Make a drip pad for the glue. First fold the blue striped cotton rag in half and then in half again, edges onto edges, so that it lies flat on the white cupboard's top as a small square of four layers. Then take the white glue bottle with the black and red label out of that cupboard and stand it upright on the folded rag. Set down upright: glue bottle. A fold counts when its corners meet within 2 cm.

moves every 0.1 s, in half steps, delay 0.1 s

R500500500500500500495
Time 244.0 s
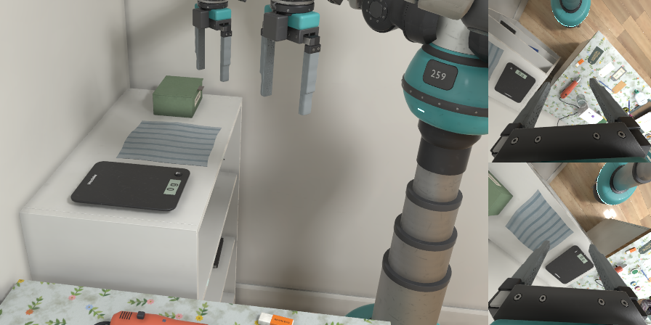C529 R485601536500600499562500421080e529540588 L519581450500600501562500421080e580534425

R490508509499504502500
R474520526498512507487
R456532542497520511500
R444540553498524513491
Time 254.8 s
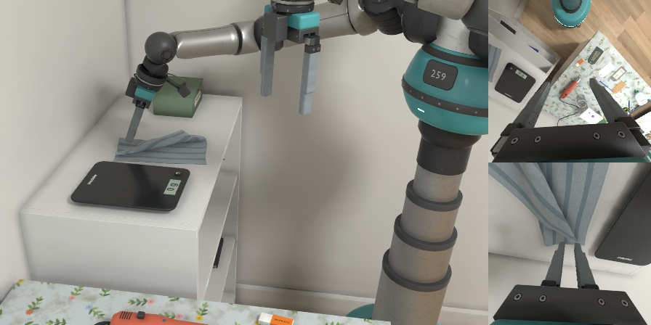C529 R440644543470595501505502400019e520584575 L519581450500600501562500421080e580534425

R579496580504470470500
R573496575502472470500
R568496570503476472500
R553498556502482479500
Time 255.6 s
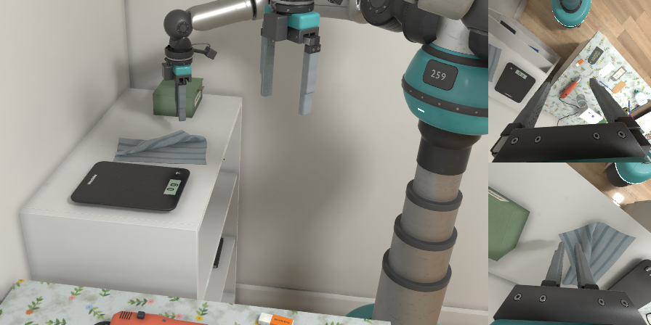C529 R464643568500600500535500406019e527570589 L519581450500600501562500421080e580534425

hold
R501504502
R502520508500496500500
R504538513500494500500
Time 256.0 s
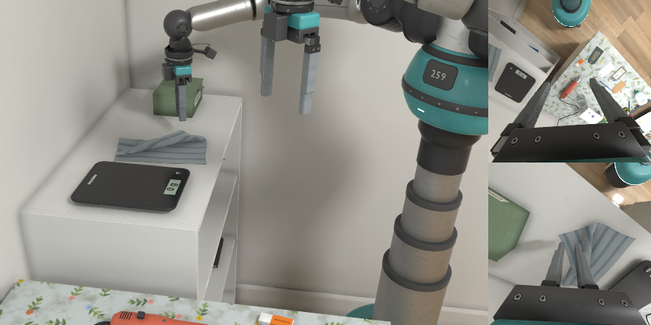C529 R464644568500600500535500406019e527571589 L519581450500600501562500421080e580534425

R504546513500494500500
R503544510
R502536506501498502500
R501526502
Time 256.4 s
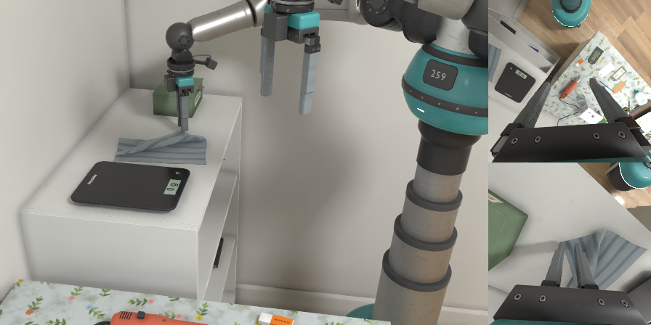C529 R465652570501600500539500408019e527574589 L519581450500600501562500421080e580534425

R498514501
R500510500502500499491
R501510498
R505510495501500498494
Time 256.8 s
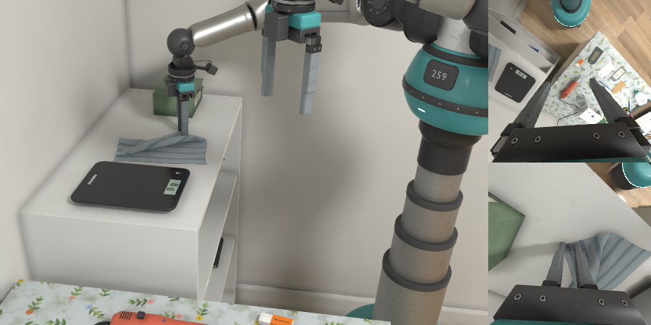C529 R465655570500600500539500408010e527575588 L519581450500600501562500421080e580534425

R506510492499500498495
R506510492
R506510492
hold
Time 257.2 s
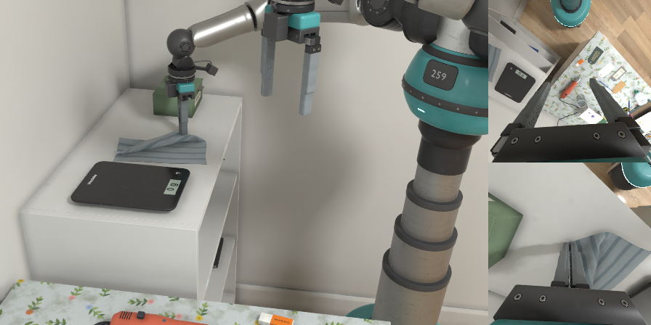C529 R465655569500600500539500408002e527575588 L519581450500600501562500421080e580534425

hold
hold
R505490495502500499500
R508468485
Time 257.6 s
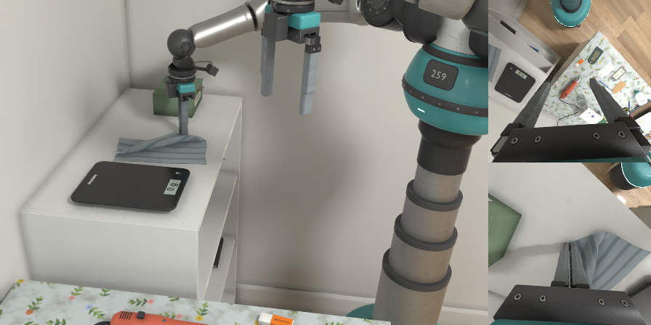C529 R466654568500600501539501408002e527574588 L519581450500600501562500421080e580534425

R511448472507500504500
R518442455512500505500
R523452442514500504500
R525466435514500506500
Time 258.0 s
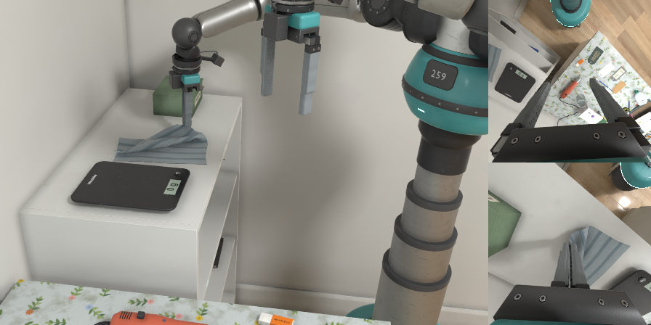C529 R469643559497600509539509408002e527569590 L519581450500600501562500421080e580534425

R524482439514500504500
R521492448511500503500
R512500470505500503500
hold
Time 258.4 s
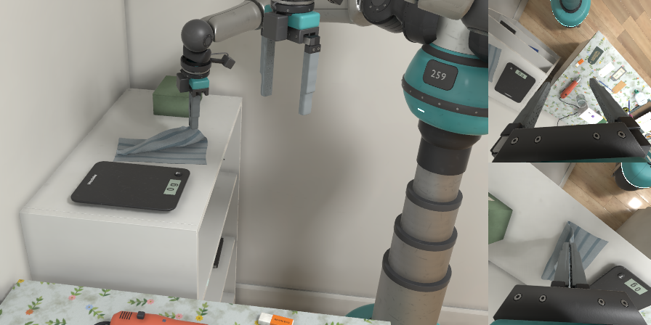C529 R474640548493598516539518409002e525575586 L519581450500600501562500421080e580534425

hold
hold
R507506479504500501500
R516512460509500502500
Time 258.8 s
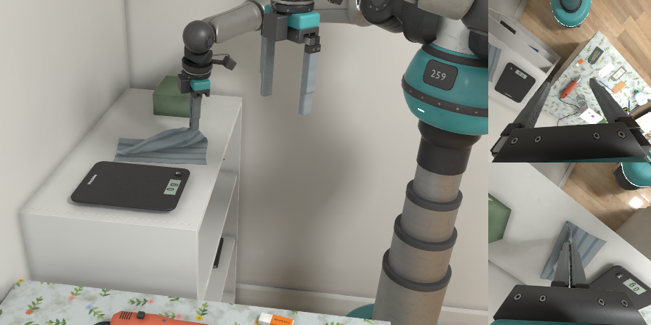C529 R474641547493598518538519410002e525576585 L519581450500600501562500421080e580534425

R519528449514500504500
R519542451516500506500
R513544465512500505500
R506538484507500504540
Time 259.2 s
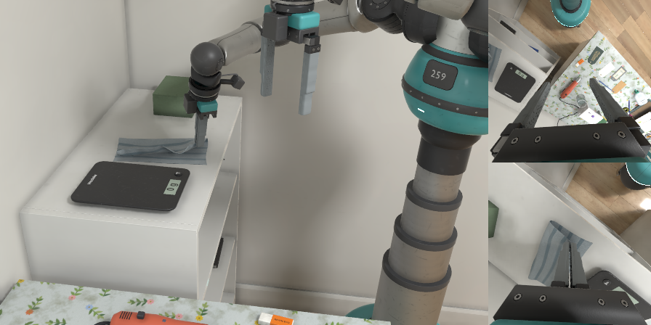C529 R478648537489596527537529412002e522588577 L519581450500600501562500421080e580534425

R503524495505500503540
R501510498501498502536
hold
R501500502499500498500
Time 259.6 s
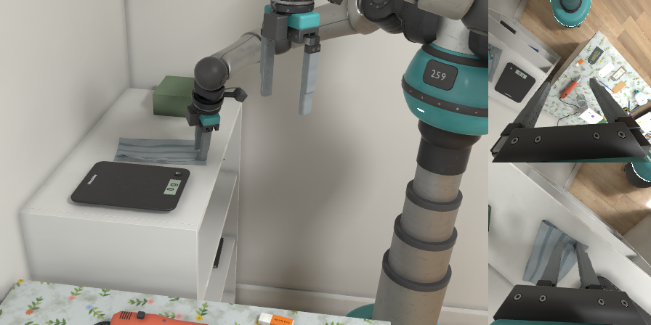C529 R478651536488595529538531413036e523589576 L519581450500600501562500421080e580534425

hold
R500500500500500500500
hold
hold
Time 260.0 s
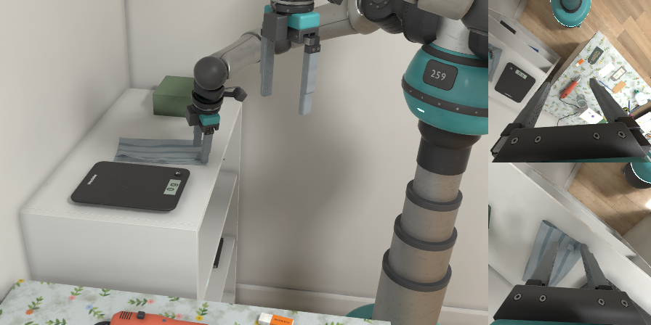C529 R478651536488595529538531413045e523589576 L519581450500600501562500421080e580534425

R500500500493500498500
R501502498486500494500
R503504497479502491500
R503506495474502491500
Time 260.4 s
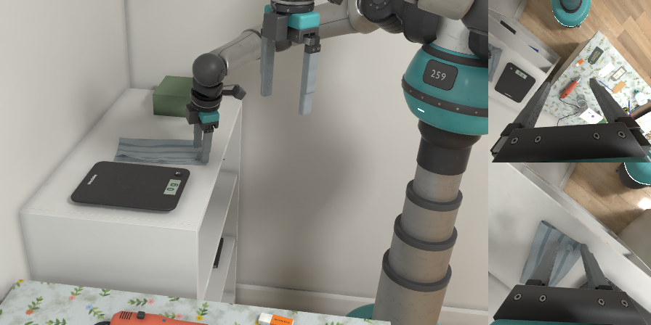C529 R479652536492598519538521410045e524587579 L519581450500600501562500421080e580534425

R503506495474500491500
R503504495479500491500
R503502497483500492500
R503502497488500493500
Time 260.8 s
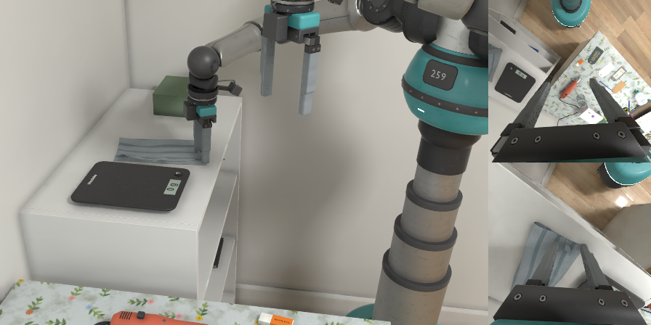C529 R480653535499600503539503408045e525584583 L519581450500600501562500421080e580534425

R499500498493500498500
R499500498498500501486
R504500493
R507500488500500500476
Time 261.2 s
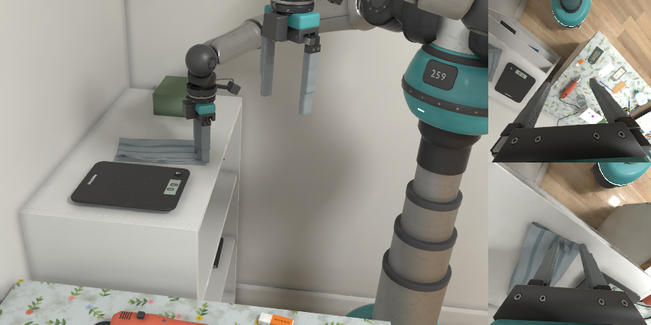C529 R480653534500600500539500408032e526584583 L519581450500600501562500421080e580534425

R506498486
R506498484500500500487
R507500481
R507504481
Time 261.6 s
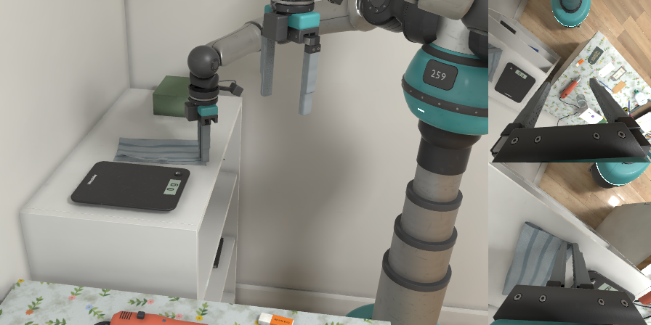C529 R481653531500600500539500408010e525586582 L519581450500600501562500421080e580534425

R505510488
R503516495
hold
hold
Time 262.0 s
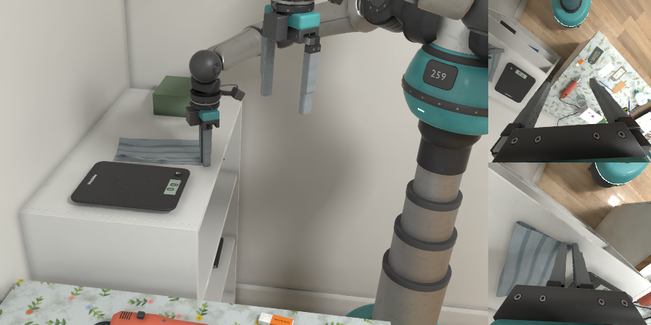C529 R482654529499600500539501408010e525587581 L519581450500600501562500421080e580534425

R502508499
hold
R502504499
R502488499
R502470499499496498503
R499460502500482500500
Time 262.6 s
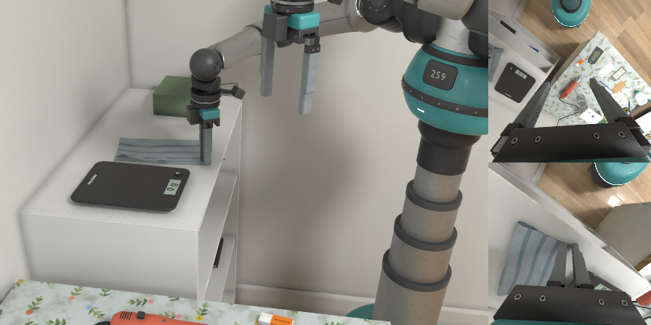C529 R482651529500600500540500408013e525586581 L519581450500600501562500421080e580534425

R498460507500468500503
R499474511500454500500
R500488515501444502504
R500494515502442501500
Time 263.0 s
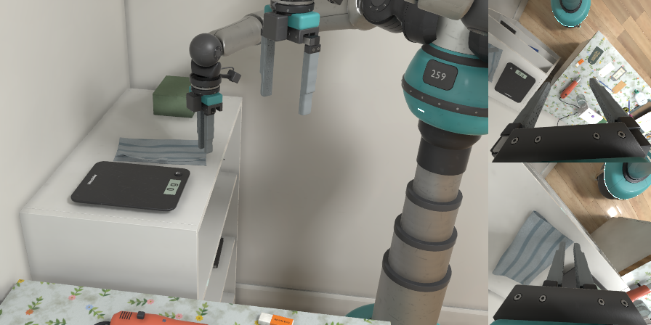C529 R482645531499600500568501426020e525581584 L519581450500600501562500421080e580534425

R498494513502442499504
R498494513500440500500
R498494515501442502500
R499494513501446502500
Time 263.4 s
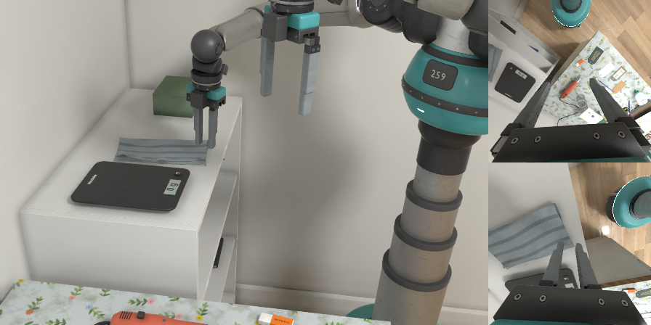C529 R482644534497600501593503463024e526577586 L519581450500600501562500421080e580534425

R499494511502452499504
R498496509502462499500
R500498506501472502500
R501500504500486500500
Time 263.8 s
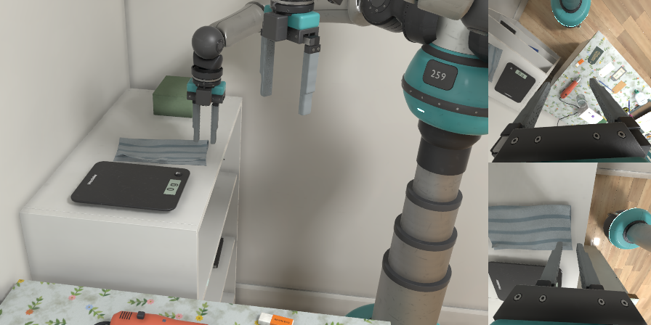C529 R481643536497600501599503489028e526575587 L519581450500600501562500421080e580534425

R500500500500496500500
hold
hold
R498520499500498500500
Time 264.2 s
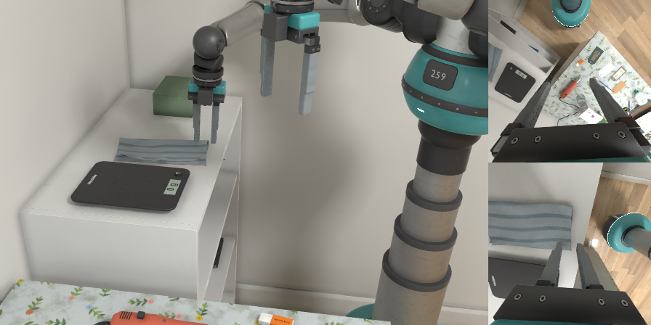C529 R481643536496600501600504494028e526574588 L519581450500600501562500421080e580534425

R493538496500496500500
R495546495498494501500
R495542497
R499534498
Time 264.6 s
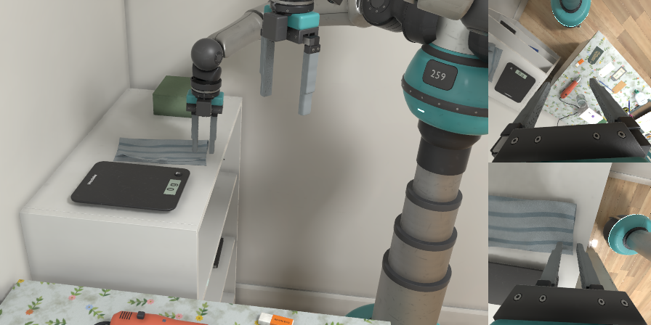C529 R480652535496600500600504497028e526579586 L519581450500600501562500421080e580534425

R499524498
R500514500
hold
hold
